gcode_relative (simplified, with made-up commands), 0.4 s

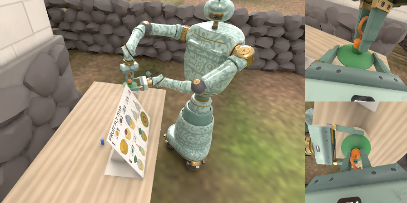R 581 -204 995, 0 -1 -100, 100 -7 0, 26. L 583 -202 958, 89 -45 -10, -45 -89 2, 98. Base. Camera 1106 699 1631, -50 -61 -62, -80 60 5

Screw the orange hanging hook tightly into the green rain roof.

T1 G91 G1 X-0.4 Y0.7 Z-0.1 A0.1 B0.1 C0.0 S53.2
T2 G91 G1 X0.0 Y0.0 Z0.0 A0.0 B0.0 C0.0 S94.0
